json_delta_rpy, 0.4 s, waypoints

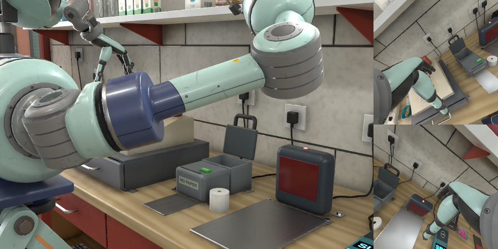R 603 -231 367, 0 0 -100, 100 -1 0, 71, tips 15 -12 123, 15 104 124, 6 44 75, -10 40 67. L 428 242 346, 0 0 -100, -100 0 0, 96, tips 15 12 123, 21 -106 124, 4 -106 125, -13 -107 122. Camera -199 -802 448, 64 74 -20, 75 -66 0

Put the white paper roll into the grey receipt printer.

{"right": {"position": {"x": -14.8, "y": 51.0, "z": -55.9}, "rotation": {"roll": 3.7, "pitch": -1.0, "yaw": -11.0}, "grip": 0.57, "thumb": {"thumb_x": 0.2, "thumb_y": 11.3, "thumb_z": 1.2}, "index": {"index_x": 0.2, "index_y": -12.5, "index_z": 1.0}, "middle": {"middle_x": 0.0, "middle_y": 0.1, "middle_z": -0.4}, "ring": {"ring_x": 0.0, "ring_y": 0.2, "ring_z": -0.5}}, "left": {"position": {"x": 0.0, "y": 0.1, "z": -0.1}}}
